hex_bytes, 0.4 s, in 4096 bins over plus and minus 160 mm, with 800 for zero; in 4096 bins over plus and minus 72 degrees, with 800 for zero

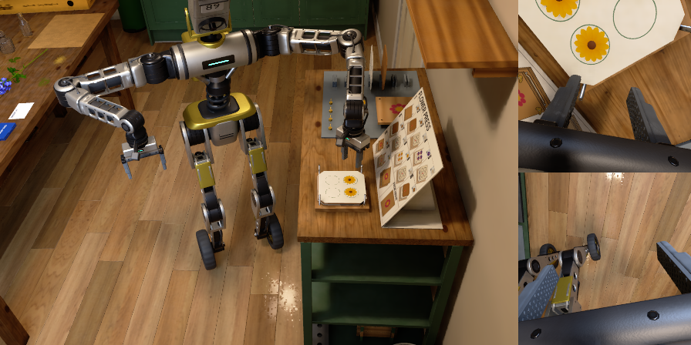R -476 1129 1309, 0 100 0, -95 0 -31, 110. L 233 1158 1334, 0 100 -1, -64 1 77, 52. Base. Camera 1253, -5 67 74, 100 8 0

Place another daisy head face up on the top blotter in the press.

800800800800800800000429AC98247FA80280E861800800800
